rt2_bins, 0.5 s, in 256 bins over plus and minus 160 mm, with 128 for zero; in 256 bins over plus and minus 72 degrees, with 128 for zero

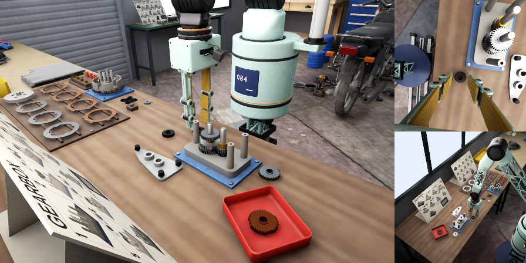R 568 127 870, 0 0 -100, 100 0 0, 49. Base. Camera 1080 636 1245, -61 -61 -50, -69 72 -3

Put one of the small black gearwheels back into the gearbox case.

0 128 128 110 128 128 128 184 128 128 128
